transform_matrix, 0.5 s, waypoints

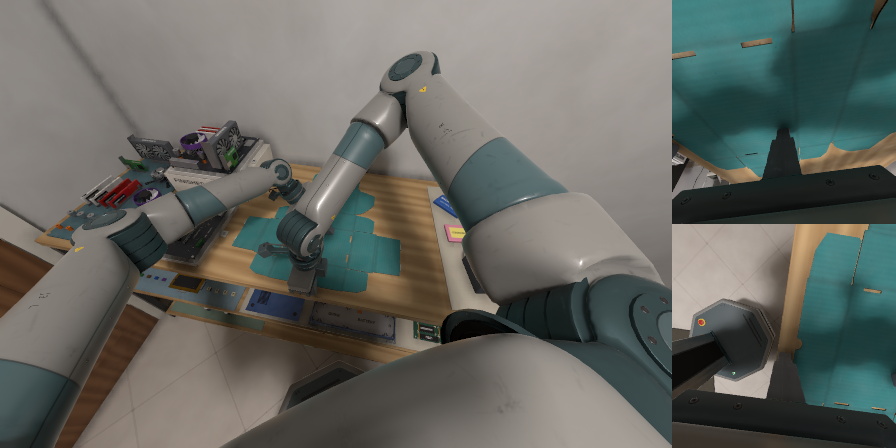R 382 -73 15, 0 0 -100, 82 -58 0, 0. L 552 -197 19, -32 -46 -83, 82 -58 1, 0. Base. Head -24 50. Camera 123 -30 608, 58 -26 -77, -40 -92 0
right matrix: 0.578 0.816 -0.003 0.382 0.816 -0.578 0.000 -0.073 -0.002 -0.003 -1.000 0.015; gripper: 0.000
left matrix: 0.481 0.817 -0.318 0.552 0.676 -0.576 -0.460 -0.197 -0.559 0.006 -0.829 0.019; gripper: 0.000
base: 0.000 0.000 0.000
head: -0.415 0.877

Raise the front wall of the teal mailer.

right matrix: 0.577 0.817 -0.005 0.392 0.817 -0.577 0.002 -0.081 -0.001 -0.005 -1.000 0.010
left matrix: 0.482 0.817 -0.316 0.551 0.684 -0.576 -0.447 -0.196 -0.547 -0.001 -0.837 0.005
